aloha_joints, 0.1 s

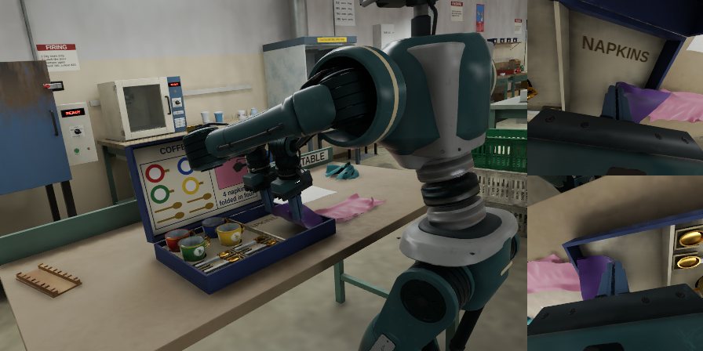R joints 86 -7 -109 88 -94 81 -82, 346 80 75, 2 -16 -99, 3 99 -16, 2. L joints 73 30 -88 92 -99 77 60, 463 79 76, -4 -15 -99, -2 -99 15, 2. Torso joints 427. Base. Camera -379 794 449, 75 -62 -24, -66 -75 -10
[1.266, 0.521, -1.536, 1.599, -1.727, 1.346, 1.049, 0.02, 1.500, -0.124, -1.894, 1.539, -1.638, 1.419, -1.431, 0.02, 0.427, 0.000, 0.000, 0.000]

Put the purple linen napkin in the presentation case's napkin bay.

[1.238, 0.563, -1.534, 1.609, -1.734, 1.303, 1.013, 0.05, 1.476, -0.173, -1.908, 1.471, -1.638, 1.424, -1.446, 0.05, 0.427, 0.000, 0.000, 0.000]
